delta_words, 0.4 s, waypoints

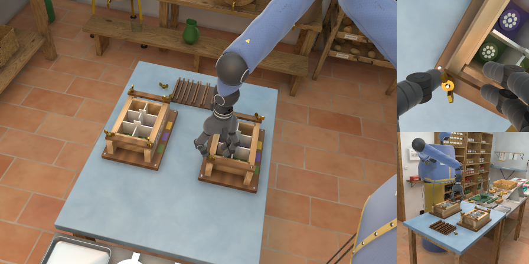R 147 1001 799, 0 100 0, 96 0 26, 47, tips 0 -36 177, 15 33 178, -15 33 178. Base. Camera 1108, 7 75 66, 100 -9 0

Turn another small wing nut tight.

R right 32 away 3 cw 10 close 11t500500500i500500500m500500500 B500500500
